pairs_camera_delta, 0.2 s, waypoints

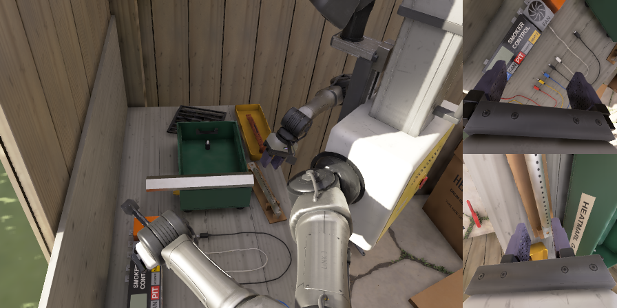R 130 29 1299, -43 75 51, -85 -15 -50, 35. L -150 209 830, -20 36 91, 81 -46 36, 94. Base. Camera 965, 6 -74 -66

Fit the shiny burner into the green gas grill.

R: position x=+2 y=+19 z=-21 rotation rx=+0.2 ry=-0.7 rz=-0.5 grip=+3 | L: position x=+0 y=+0 z=+0 rotation rx=-0.4 ry=+0.3 rz=-0.1 | base forward=+0 left=+0 turn_left=+0.0
